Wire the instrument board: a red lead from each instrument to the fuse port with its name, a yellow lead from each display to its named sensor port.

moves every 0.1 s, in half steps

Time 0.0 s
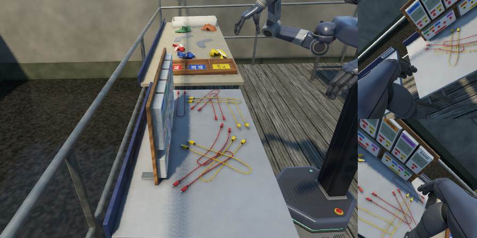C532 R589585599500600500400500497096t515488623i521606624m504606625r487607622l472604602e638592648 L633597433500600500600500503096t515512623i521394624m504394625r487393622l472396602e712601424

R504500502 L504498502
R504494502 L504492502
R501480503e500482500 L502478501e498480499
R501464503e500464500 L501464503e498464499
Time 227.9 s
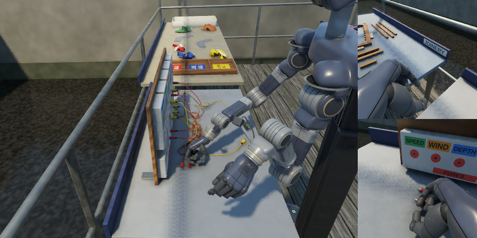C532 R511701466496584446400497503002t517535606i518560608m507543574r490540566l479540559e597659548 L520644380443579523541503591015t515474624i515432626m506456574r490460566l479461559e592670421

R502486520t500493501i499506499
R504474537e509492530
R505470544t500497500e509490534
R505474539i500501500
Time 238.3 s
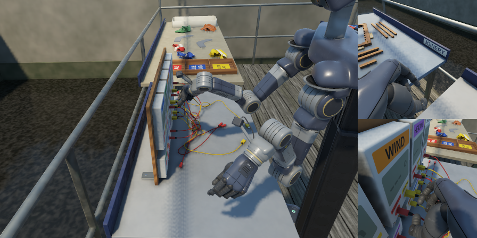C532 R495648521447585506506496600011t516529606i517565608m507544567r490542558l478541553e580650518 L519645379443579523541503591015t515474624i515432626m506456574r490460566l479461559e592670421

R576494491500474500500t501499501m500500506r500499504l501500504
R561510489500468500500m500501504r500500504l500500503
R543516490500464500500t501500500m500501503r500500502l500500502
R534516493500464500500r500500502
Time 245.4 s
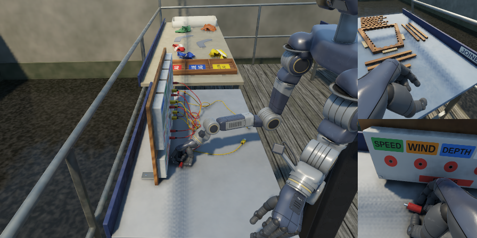C532 R494706470484584448403496524012t518528606i517566608m507544574r490540566l479539560e604670511 L541644345439579510521503598015t515474624i515432626m506456574r490460566l479461559e604670401

R502504501
hold
hold
Rt499504501i501496500
Ri501495500
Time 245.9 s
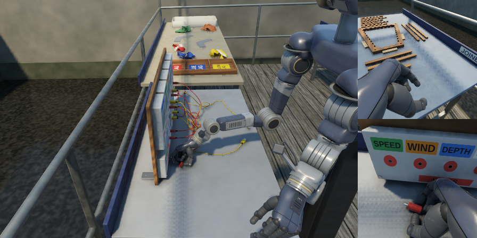C532 R494706470484584448403497525011t518529606i517566608m507544574r490540566l479539560e604670511 L541644345439579510521503598015t515474624i515432626m506456574r490460566l479461559e604670401

Ri500495500
Rt499503500i500495500
Ri501495500
Rt499502500i501495500
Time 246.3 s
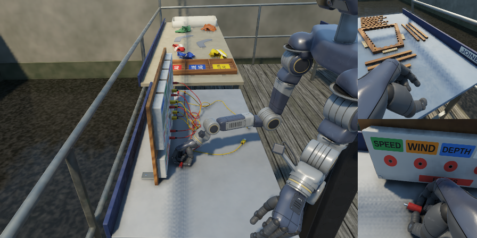C532 R494706469484584448403497525004t519532606i518559608m507544574r490540566l479539560e604670511 L541644345439579510521503598015t515474624i515432626m506456574r490460566l479461559e604670401

Rt499499500i500499499
Rt499506497i501493496m500500499r500500499l500500499
Rt500513494i502487492m500500497r500500497l500500497
Rt501517492i503484491l501500497
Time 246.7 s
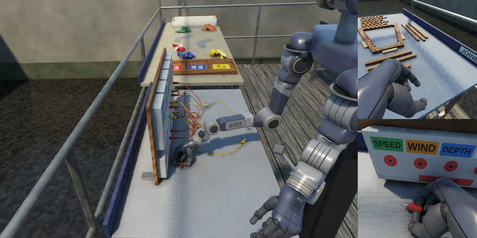C532 R494706470484584448403497525002t519534605i520557607m507544573r490540565l479539558e604670511 L541644345439579510521503598015t515474624i515432626m506456574r490460566l479461559e604670401

R504496502m500500497r500500497
R504478502m500500497r500500497l501501497
R502450501500502500500t501515493i501486492m500500497
R506420496500512500500t501510495i501490495m500500497r500500497l500500498
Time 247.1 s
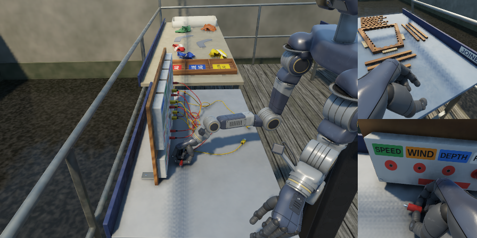C532 R495701470483584448403497526001t518534606i519557607m507544569r490540561l479540555e604670511 L541645345439579510521503598015t515474624i515432626m506456574r490460566l479461559e604670401

R513404490500522500500t501507496i501493496m500500497r500501497l500500498
R519404486500530500500t501508496i501492496m500500497l500500498
R520410484500534500500t501510495i501490495m500500497r500501497l500501498
R520424484500538500500t501512494i501488493m500500497r500501498
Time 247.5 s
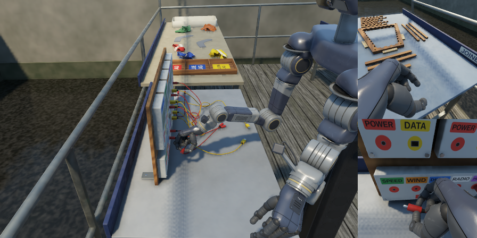C532 R497681467473584453411497545001t517534606i519557608m507544565r490541558l479540552e603669508 L541644345439579510521503598015t515474624i515432626m506456574r490460566l479461559e604670401

R519440486500538500500t502513493i503487492m500501498l500501499
R520456489500538500500t503515492i501485491r500501499l500501499
R519472491500538500500t504517490i498486490r500501499l500501499
R518484493500538500500
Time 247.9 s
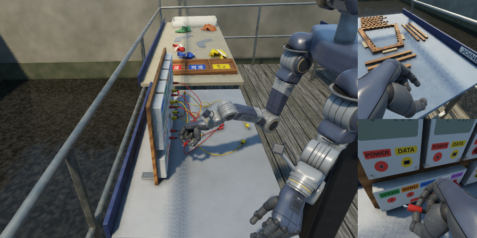C532 R501671465460584462428497569001t517534606i519556608m507545563r490542556l478541551e599668504 L541644345439579510521503598015t515474624i515432626m506456574r490460566l479461559e604670401

R519494497501538498500t503515492i503486492r499501499
R517496501501538498500t502513493i502488493
R515498504501538498500t502511494i502489494m500500499
R514498508500536500500t502513493i502488493
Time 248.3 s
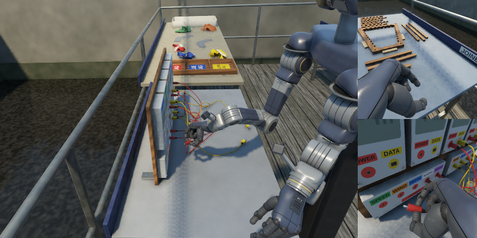C532 R504671465452584476450497587002t517534606i520556608m507545563r489543556l478542551e595666499 L541644345439579510521503598015t515474624i515432626m506456574r490460566l479461559e604670401

R512500512500536500500t502508495i500492495
R512508514501538498500t502507496i500493496
R512514512501538498500
R515524506500538500500
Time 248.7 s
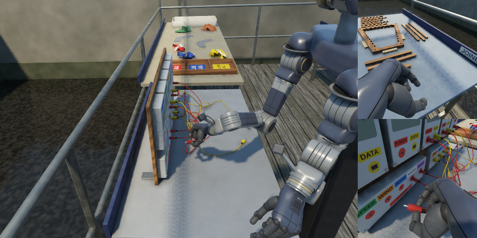C532 R506672468447584490477497597002t517534606i518557608m507545562r489543556l478542551e592664494 L541644345439579510521503598015t515474624i515432626m506456574r490460566l479461559e604670401

R514534504500538500500
R506544501501538498500
R496550500501536498500
R465550500500528500500t501508496i502491495m500500501
